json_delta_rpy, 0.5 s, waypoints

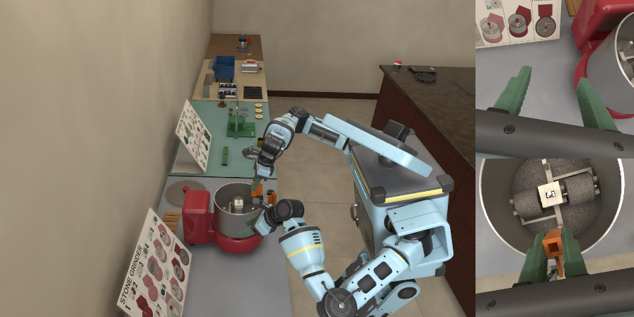R 518 -107 292, 30 2 -96, 0 -100 -2, 17. L 553 130 284, 66 -28 -70, -39 -92 0, 54. Base. Camera 586 1051 1197, 0 -83 -56, -100 -2 2

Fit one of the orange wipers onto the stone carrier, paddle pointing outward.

{"right": {"position": {"x": -1.4, "y": -2.4, "z": -60.6}, "rotation": {"roll": 0.0, "pitch": 0.0, "yaw": 0.9}, "grip": 0.00}, "base": {"forward": 0.1, "left": -0.1, "turn_left": 0.0}}
